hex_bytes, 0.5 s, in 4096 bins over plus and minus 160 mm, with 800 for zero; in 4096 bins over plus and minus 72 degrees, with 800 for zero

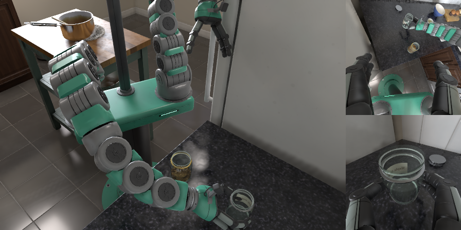R 185 690 392, 91 42 4, 4 2 -100, 57, tips 0 -38 145, 12 34 146, -12 38 146. L 114 417 786, 3 77 -63, -86 -30 -41, 126, tips 0 75 145, 12 -74 147, -12 -74 147. Camera 1663, 0 66 75, 100 0 0

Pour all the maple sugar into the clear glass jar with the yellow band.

71B80B8737FD8097E8AA9800800800800800800800800800800800800800800800000800800800800800800800800800
